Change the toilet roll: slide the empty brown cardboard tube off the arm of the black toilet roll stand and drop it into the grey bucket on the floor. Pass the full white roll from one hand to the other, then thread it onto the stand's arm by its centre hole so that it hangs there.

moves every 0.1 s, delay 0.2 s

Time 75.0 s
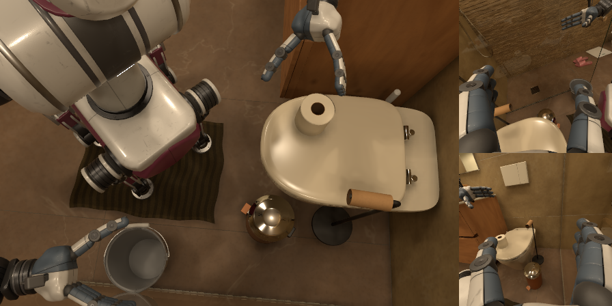C573 R449669250599507512512505401126t500425645i523574647m500574647r477574647e322628259 L534658337475529408412532534126t500576645i523426647m500426647r477426647e528608460

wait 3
R500500501501500500500
R499501502
R499502503502499501500e501496497
R499502504503499501500e501495497
R499502505503499501500e502495496
R499501505503499501500e501495497
R500501506504499502500e502495496
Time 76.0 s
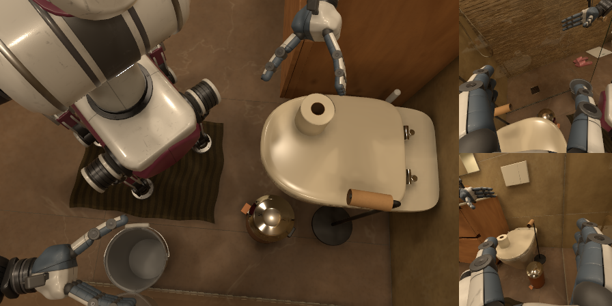C573 R448670252599508513513509401126t500425645i523574647m500574647r477574647e323627258 L534658337475529408411532534126t500576645i523426647m500426647r477426647e528608460

R500502508505499502500e502495495
R500503509505498501500e503496495
R501503509506498501500e503498495
R502502510506498501500e503498495
R502502512507498501500e504498494
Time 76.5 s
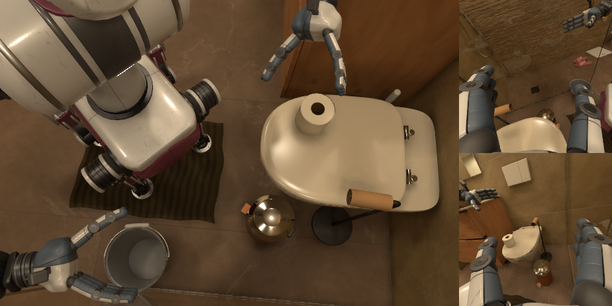C573 R448671256598509517515518403126t500425645i523574647m500574647r477574647e324624256 L534658337475529408411532534126t500576645i523426647m500426647r477426647e528608460

R502502512508498500500e505498494
R502503513508498500500e504501494
R502503513508499501500e504502495
R503502513509499500500e504503494
R503500513509499500500e505504494
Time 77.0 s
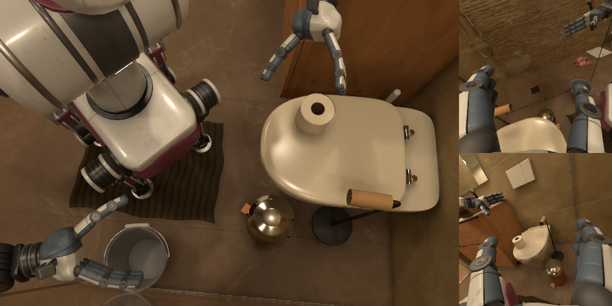C573 R449673263598507521518532407126t500425645i523574647m500574647r477574647e327624253 L534659337475529408411532534126t500576645i523426647m500426647r477426647e528608460

R503500513509499500500
R503500513509499499500
R503500512509499499500e505505495
R502501511510500499500e504505497
R502500510510501499500e503506498
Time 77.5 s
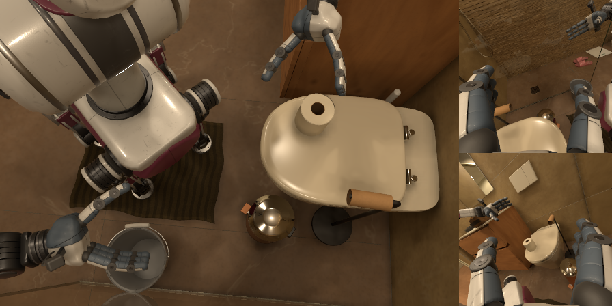C573 R451673270597502523520547414126t500425645i523574647m500574647r477574647e329626250 L534658337475529408412532534126t500576645i523426647m500426647r477426647e528608460

R501499509509501499500e502507500
R501500508508501499500e497511504
R500500506508501500500e496510506
R500500506509502500500e495511507
R499500506509503499500
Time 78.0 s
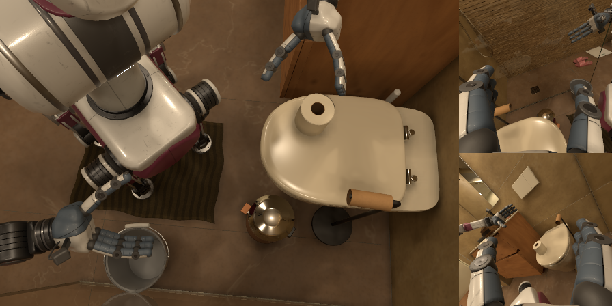C573 R452672274597497522519559421126t500425645i523574647m500574647r477574647e330630251 L534658337475529408411532534126t500576645i523426647m500426647r477426647e528608460

R499500504508503499500
R499500503506502500500
R500500502505501500500
R499500501504501500500e499505504
R499500501503501500500
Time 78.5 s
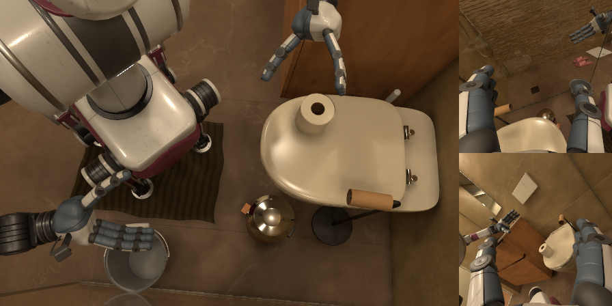C573 R452672276598494518517568429126t500425645i523574647m500574647r477574647e329633252 L534658337475529408411532534126t500576645i523426647m500426647r477426647e528608460

R499500501502501500500
R500500500501501499500
hold
hold
hold
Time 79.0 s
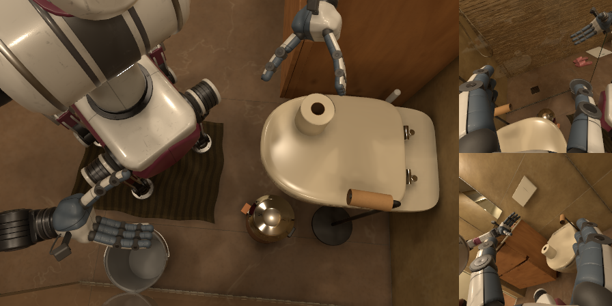C573 R451672276598493516516571431126t500425645i523574647m500574647r477574647e328634253 L534658337475529408411532534126t500576645i523426647m500426647r477426647e528608460

R501499500
R502498500502501499500
R504496500504502496500
R506493500506503494500
R509491500509504492500e505520501
R512488500511504490500e508525500
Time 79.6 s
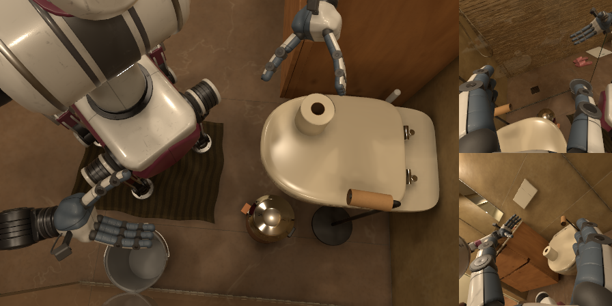C573 R453671276598488514518572433126t500425645i523574647m500574647r477574647e328638254 L534658337475529408411532534126t500576645i523426647m500426647r477426647e528608460

R515487501513504489500e512529499
R517486503515504488500e517533498
R519485505516504487500e524535495
R522486508517503488500e531535492
R524486511517501489500e538533489
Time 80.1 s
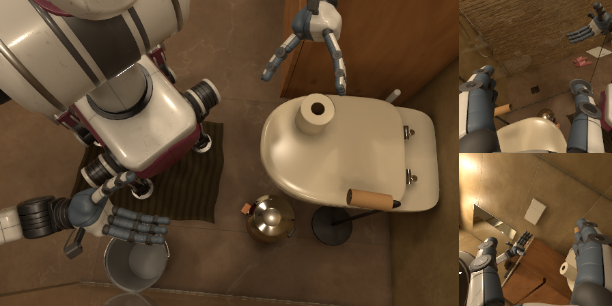C573 R460663277594467501529581450126t500425645i523574647m500574647r477574647e336655253 L534658337475529408411532534126t500576645i523426647m500426647r477426647e528608460

R526488516517498490500e545530487
R528491521516496493500e552524484
R529493526514494496500e558517481
R528497531511493499500e562509480
R500503498501500501500
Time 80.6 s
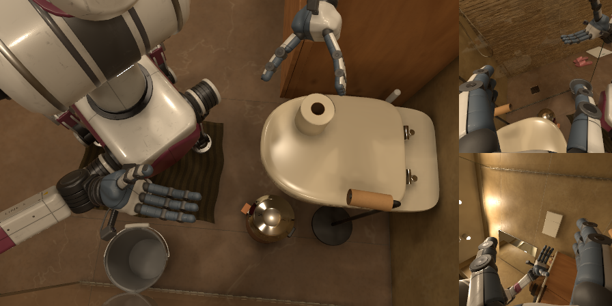C573 R473657285587452490544586476126t500425645i523574647m500574647r477574647e358668247 L534658337475529408412532534126t500576645i523426647m500426647r477426647e528608460

hold
R500500500500500500500
hold
hold
hold
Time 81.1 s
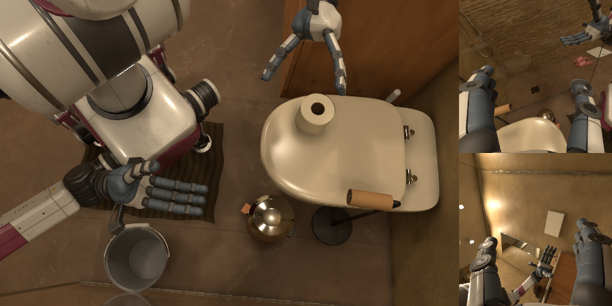C573 R474657284588453490544587477126t500425645i523574647m500574647r477574647e358669247 L534658337475529408411532534126t500576645i523426647m500426647r477426647e528608460

Re493506509
Re486512518
Re484515523
Re484515524
Re485515526
Re486515527
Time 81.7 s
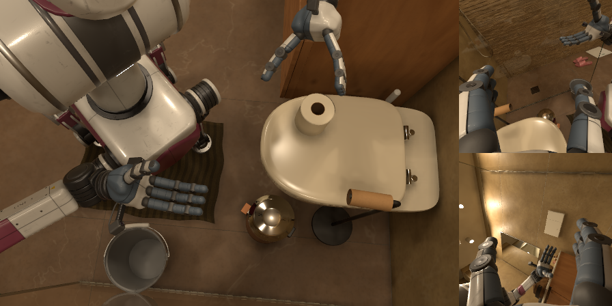C573 R474657284588453490544587477126t500425645i523574647m500574647r477574647e352674256 L534658337475529408411532534126t500576645i523426647m500426647r477426647e528608460

Re488514529
Re489514530
Re490514530
Re493512527
hold
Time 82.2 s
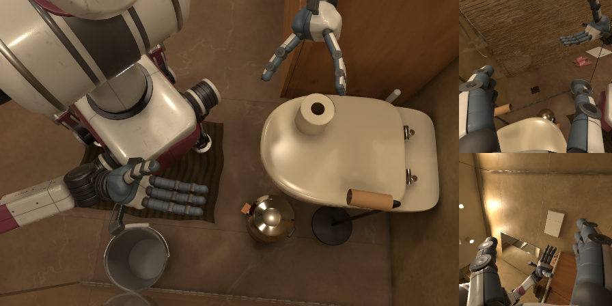C573 R474657284588453490544587476126t500425645i523574647m500574647r477574647e345682271 L534658337475529408412532534126t500576645i523426647m500426647r477426647e528608460

hold
hold
R500499500 L500499500
R499492501499500499500e501493497 L499492500499500499500e497503505
R499483501e502482492 L499482501e496503509
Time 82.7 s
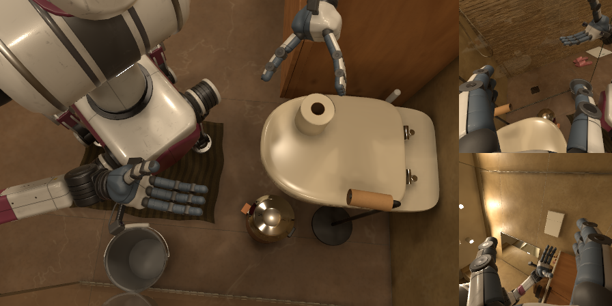C573 R474657284588453490544587476126t500425645i523574647m500574647r477574647e345683275 L534658337475529408411532534126t500576645i523426647m500426647r477426647e528608460

R499476502499500499500e503473489 L499475502499500499500e497498510
R499475501e503469487 L500476501e501494508
R501480499e504468486 L501480499e504493505
R501487498501500501500e505468485 L501487499501500501500e505494503
R501496499502500502500e506475483 L501496499502500501500e504498501
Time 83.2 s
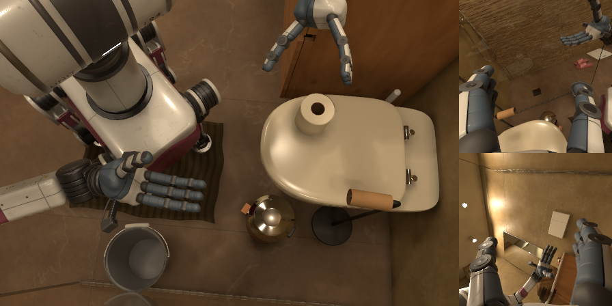C573 R473645285587451491546585475126t500425645i523574647m500574647r477574647e346670269 L534646337476528407412534533126t500576645i523426647m500426647r477426647e527607464

R501502499e505487487 L500502499
L501503499
hold
hold
R504506504498500500500t500502500i500498500m500498500r500498500 L500506502501497501500
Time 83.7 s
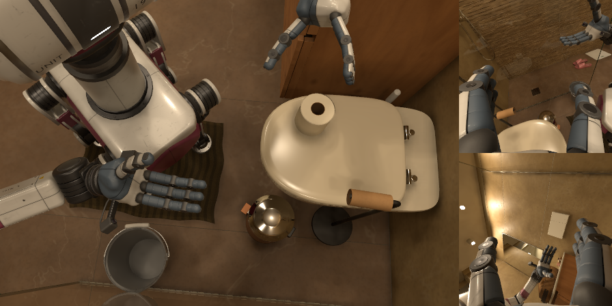C573 R474645284588453490544587477126t500425645i523574647m500574647r477574647e348663264 L534646337475529408412532534126t500576645i523426647m500426647r477426647e528606464

R509514508497500501500t500511500i500489500m500489500r500489500 L499515504502494502500
R515522513495501502500t500512500i500488500m500488500r500488500 L499525507503490503500
R521529517494501503500t500510499i500489499m500489499r500489499 L499534510504486504500
R526535520493501504500t500507499i500490499m500490499r500490499 L499540513505484505500
R529538521492501505500t500506500i500489500m500489500r500489500 L499542515506483506500
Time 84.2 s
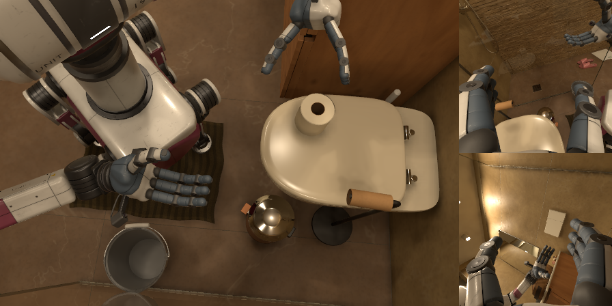C573 R481656290589455492541586469105t500437645i523560647m500560647r477560647e354669267 L534659340490533406405526519126t500576645i523426647m500426647r477426647e525608466

R531538519491500506500t500506500i500488500m500488500r500488500 L500542516506483506500
R532537518491500506500t500507500i500489500m500489500r500489500 L501543517506483506500
R534536516491500507500t500508500i500495500m500495500r500495500 L501543519506483506500
R536536515491499508500t500509499i500497500m500497500r500497500 L502542521507483506500
R539534512491498508500t500510499i500498500m500498500r500498500 L504540522507483506500
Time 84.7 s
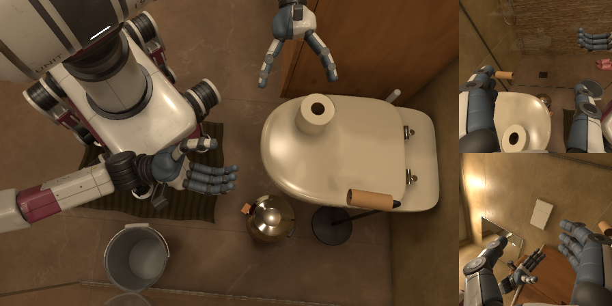C573 R497674299593462498533584457083t500445645i523546646m500546646r477546646e370679274 L535679349513541410401516493126t500576645i523426647m500426647r477426647e515619471

R541532509491497509500t500501500i500497500m500497500r500497500 L506539522506483507500
R542529506490497511500t500501500i500499500m500499500r500499500 L508538524506483507500
R544527503490496512500t500501500i500499500m500499500r500499500 L509536525506483507500
R547524499491496513500t500506500i500498500m500498500r500498500 L513533526506483506500
R548521496491495514500t500502500i500499500m500499500r500499500 L516529526506483507500
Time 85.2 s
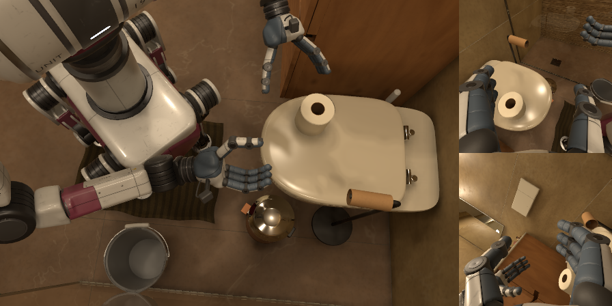C573 R522692304598481509521579442075t500451645i523544646m500544646r477544647e390682276 L539702363536555424408505461126t500576645i523426647m500426647r477426647e503629473

R548516492491495515500t500504500i500498500m500498500r500498500 L520523526505484507500
R548511488491495516500t500501500i500501500m500501500r500501500 L522518523504485506500
R546505485492495517500 L521511518503488505500
R545501483493495517500 L516505512502492503500
R543497480493495517500 L509501506501496501500
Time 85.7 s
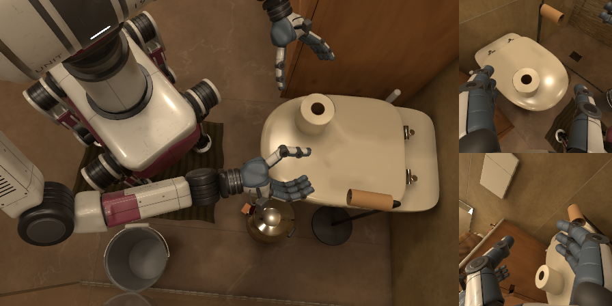C573 R547699299598510519506573432071t500454645i523543647m500543647r477543647e412677274 L550712375547564439421500439126t500576645i523426647m500426647r477426647e501632473

R541494478493496518500
R537492478494497517500
R532491479495498515500 L500500500
R524492482496498512500
R516494488497499508500
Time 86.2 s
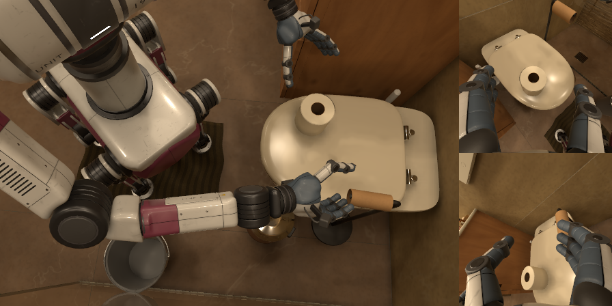C573 R565697289590537523492566425072t500454645i523543646m500543646r477543646e435662273 L552712376548565441422500437126t500576645i523426647m500426647r477426647e502631473

R509497494498500504500
R503499498
hold
hold
R500501500 L500501500
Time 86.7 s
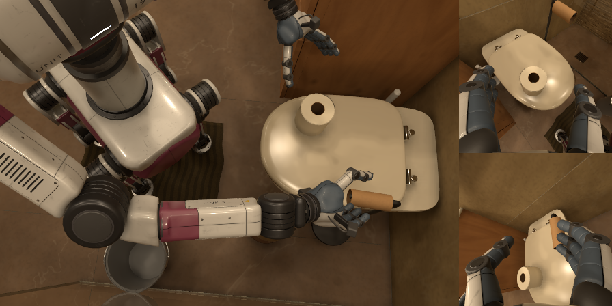C573 R570695286587544523488563423072t500454645i523543646m500543646r477543646e441655273 L552712376548565441422500437126t500576645i523426647m500426647r477426647e502631473

R500508500501500501500e502502494 L499506501501500501500e505500498
R500518501e503507485 L498514501e508502496
R500527500501500501500e503514477 L499521501501500501500e507507494
R500530499e505515473 L499526501501500501500e503513492
R499530500501500500500e507513473 L499528501e500517492
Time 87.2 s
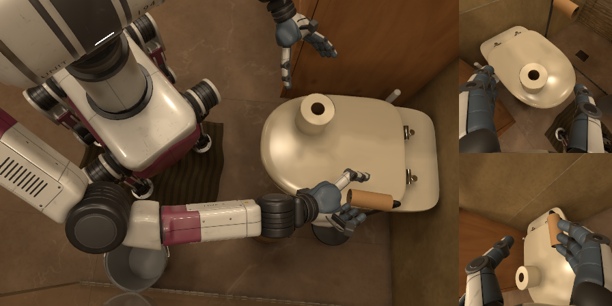C573 R569703286586545523487564424072t500454645i523543646m500543646r477543646e442659268 L551718376547566442422500437126t500576645i523426647m500426647r477426647e504633471

R499525500e506515476 L500524500e498516493
R500519501e503521480 L500520500e496514493
R500518500e502525482 L500519500500500500500e495514493
R500518500e502526483 L501519500e493515493
R501516499e502525484 L501518500e492515493
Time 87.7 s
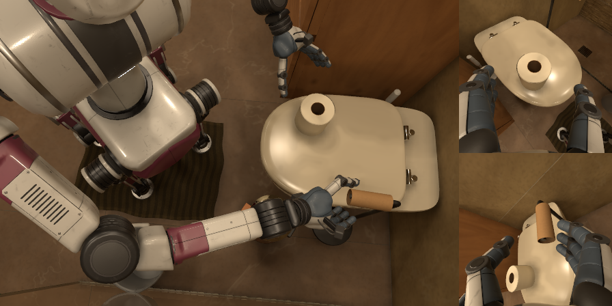C573 R569718286586545524487564425072t500454645i523543646m500543646r477543646e444669256 L551732377547567442422500437126t500576645i523426647m500426647r477426647e504641467

R501513499e503522484 L500517499499500499500e491515493
R501510499499499499500e504518483 L501515498e491515493
R502505499498499499500e505513482 L502509497498500499500e491511494
R502499499499500499500e505501487 L502502498
R501496499e503495495 L501500499499500499500
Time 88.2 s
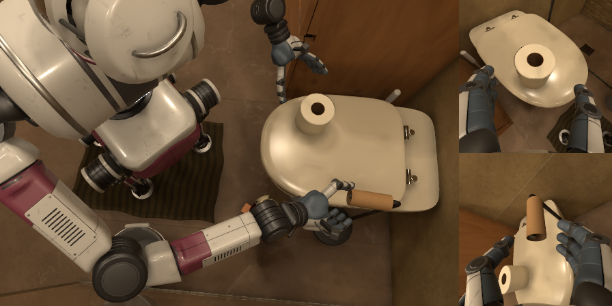C573 R570723286586545524488563424072t500454645i523543646m500543646r477543646e446680247 L552740376547566441422500437126t500576645i523426647m500426647r477426647e500648464

Re501495500
R499503501500500500500
hold
hold
Re497509504
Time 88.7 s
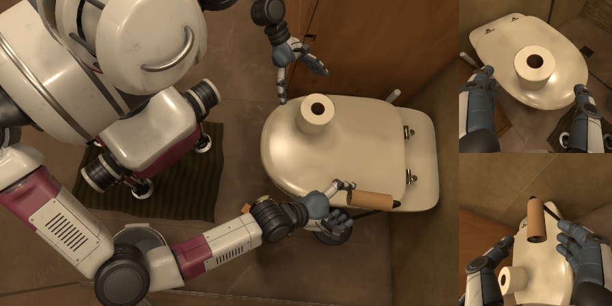C573 R570722285587544523488563423072t500454645i523543646m500543646r477543646e446679246 L552739375548565441422500437126t500576645i523426647m500426647r477426647e499648464

Re493518510
Re492524514
Re492525517
Re492526520
Re493525522
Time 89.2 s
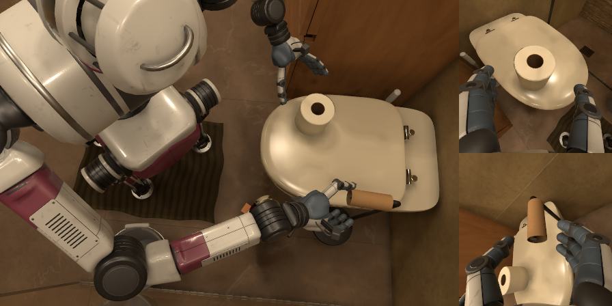C573 R570722285586545523488563423072t500454645i523543646m500543646r477543646e443688251 L552739376548565441422500437126t500576645i523426647m500426647r477426647e499648464

R500501500e495519518
Re498509510
hold
hold
hold
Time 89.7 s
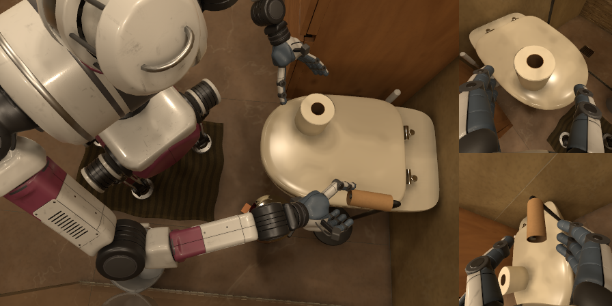C573 R570722285587544523488563423072t500454645i523543646m500543646r477543646e441695258 L552739376548565441422500437126t500576645i523426647m500426647r477426647e499648464

R502505502502500501500t500503500i500497500m500497500r500497500 L504506495500498500500
R506508503504500501500t500505500i500495500m500495500r500495500 L509512489500496500500
R514511505i500495500m500495500r500495500 L514520483500494500500
R520512506502500500500t500505500i500495500m500495500r500495500 L517526478500493500500
R521511506t500505500i500495500m500495500r500495500 L519528477501493500500
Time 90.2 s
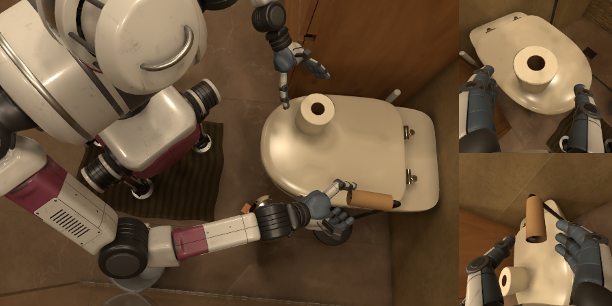C573 R573725287586544525488566426064t500457645i523540646m500540647r477540647e444694259 L555744371551565443426500433126t500576645i523426647m500426647r477426647e504656462

R517509505t500505500i500495500m500495500r500495500 L519526478501495501500t500496500i500504500m500504500r500504500
R509504503t500505500i500495500m500495500r500495500 L516520483500497501500t500488500i500512500m500512500r500512500
R503501501t500505500i500495500m500495500r500495500 L512515488t500488500i500512500m500512500r500512500
Rt500505500i500495500m500495500r500495500 L506508494t500490500i500511500m500511500r500511500
Rt500505500i500495500m500495500r500495500 Lt500493500i500511500m500511500r500511500
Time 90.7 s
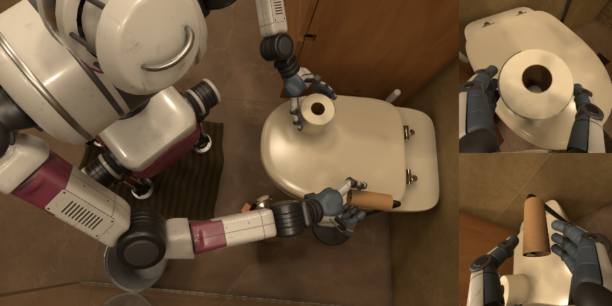C573 R580729289586544526488567426051t500464645i523533647m500533647r477533647e452690263 L564756361555565448432500427112t500566645i523437647m500437647r477437647e514672453

Rt500505500i500495500m500495500r500495500 Lt500494500i500511500m500511500r500511500
Rt500505500i500495500m500495500r500495500 Lt500494500i500511500m500511500r500499500
Rt500505500i500495500m500495500r500495500 Lt500505500i500511500m500498500
Rt500501500i500495500m500500499r500495500 Lt500501500i500499500m500499500r500502500
Ri500495500r500495500 Lt500495501i500498500m500502500r500505500
